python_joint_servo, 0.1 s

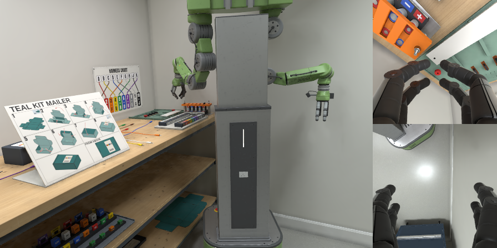R joints 98 -46 69 76 138 122 67, 40 -479 37, 0 0 -100, 89 -46 0, 126, tips 18 -74 147, 18 74 147, -18 74 147, -18 -74 147. L joints 26 -18 53 84 48 -127 -47, 480 377 139, 30 9 -95, -39 92 -3, 15, tips 18 16 147, 18 -15 147, -18 -16 147, -18 16 147. Torso joints 811. Base. Camera -1508 200 370, 97 6 -22, 5 -100 -5
right.servo_j([1.714, -0.803, 1.202, 1.318, 2.405, 2.132, 1.174])
right.gripper.move(0.126)
right.move_thumb(0.018, -0.074, 0.147)
right.move_index(0.018, 0.074, 0.147)
right.move_middle(-0.018, 0.074, 0.147)
right.move_ring(-0.018, -0.074, 0.147)
left.servo_j([0.452, -0.306, 0.925, 1.461, 0.831, -2.208, -0.817])
left.gripper.move(0.015)
left.move_thumb(0.018, 0.016, 0.147)
left.move_index(0.018, -0.015, 0.147)
left.move_middle(-0.018, -0.016, 0.147)
left.move_ring(-0.018, 0.016, 0.147)
torso.move(0.811)
base.move(0.000, 0.000, 0.000)

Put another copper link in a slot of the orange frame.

right.servo_j([1.714, -0.803, 1.202, 1.319, 2.405, 2.131, 1.175])
left.servo_j([0.497, -0.194, 0.884, 1.350, 0.747, -2.152, -0.746])
left.move_index(0.018, -0.016, 0.147)
